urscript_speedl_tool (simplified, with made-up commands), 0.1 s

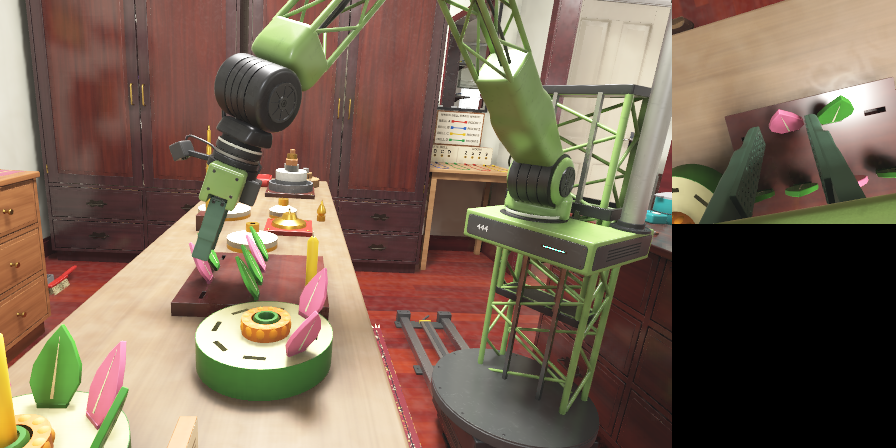R -181 211 598, -31 95 -3, -8 0 100, 41. Base. Camera 1077, 2 25 97, 100 -7 0

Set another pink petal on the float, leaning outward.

speedl(in_tool([-0.001, -0.007, 0.024, 0.00, 0.00, 0.00]), a=5)
rq_move(153)
set_base([0.000, 0.000, 0.00])
